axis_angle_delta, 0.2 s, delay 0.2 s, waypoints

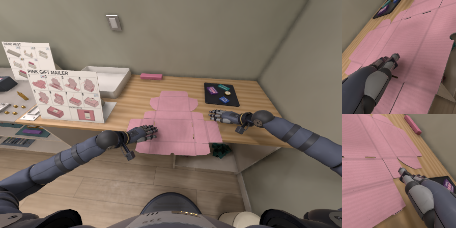R 511 -293 829, 7 4 -100, 83 55 9, 27, tips 55 104 74, 26 138 103, 4 153 102, -18 145 98, -39 120 88. L 417 148 806, 6 -4 -100, -76 65 -7, 28, tips 56 -104 74, 26 -143 97, 5 -151 105, -18 -145 98, -40 -121 88. Base. Head 0 49. Camera 128 0 1375, 66 0 -75, 0 -100 0

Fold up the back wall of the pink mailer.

right position: 5.6 -3.3 0.9; rotation: 0.06 -0.06 1.00 8.0; gripper: 2.7; thumb: 0.1 0.0 0.0; index: 0.1 0.5 -0.6; middle: 0.0 0.0 0.0; ring: 0.0 -0.1 0.1; little: -0.1 0.3 -0.3
left position: -2.9 -3.6 0.7; rotation: 0.07 0.07 -0.99 13.6; gripper: 2.9; index: 0.0 -0.1 -0.1; middle: -0.1 -0.2 -0.3; ring: 0.0 0.0 -0.1; little: 0.0 -0.1 -0.3
base: 0.0 0.0 0.1
